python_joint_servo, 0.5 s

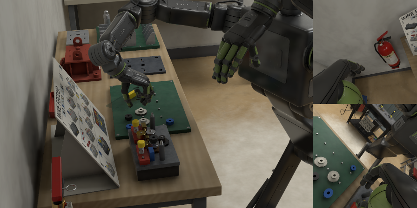R joints 103 38 -111 79 -51 104 47, 433 -237 1007, 1 1 -100, -99 14 -1, 29, tips 15 25 124, 23 69 125, 6 69 125, -10 40 66, -21 39 59. L joints 128 54 -80 113 95 -100 60, 403 211 1278, 0 0 -100, -100 0 0, 96, tips 15 12 123, 21 -106 124, 4 -106 125, -13 -107 122, -28 -104 102. Torso joints 447. Base. Camera 1109 1028 1766, -45 -76 -47, -85 53 -4
right.servo_j([1.796, 0.669, -1.945, 1.387, -0.886, 1.818, 0.818])
right.gripper.move(0.029)
right.move_thumb(0.015, 0.025, 0.124)
right.move_index(0.023, 0.069, 0.125)
right.move_middle(0.006, 0.069, 0.125)
right.move_ring(-0.010, 0.040, 0.066)
right.move_little(-0.021, 0.039, 0.059)
left.servo_j([2.237, 0.939, -1.388, 1.969, 1.660, -1.750, 1.041])
left.gripper.move(0.096)
left.move_thumb(0.015, 0.012, 0.123)
left.move_index(0.021, -0.106, 0.124)
left.move_middle(0.004, -0.106, 0.125)
left.move_ring(-0.013, -0.107, 0.122)
left.move_little(-0.028, -0.104, 0.102)
torso.move(0.447)
base.move(0.000, 0.000, 0.000)

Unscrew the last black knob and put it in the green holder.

right.servo_j([1.852, 0.747, -1.976, 1.576, -0.724, 1.153, 1.759])
right.move_middle(0.006, 0.068, 0.125)
right.move_little(-0.022, 0.039, 0.059)
left.servo_j([2.236, 0.940, -1.389, 1.971, 1.659, -1.749, 1.041])
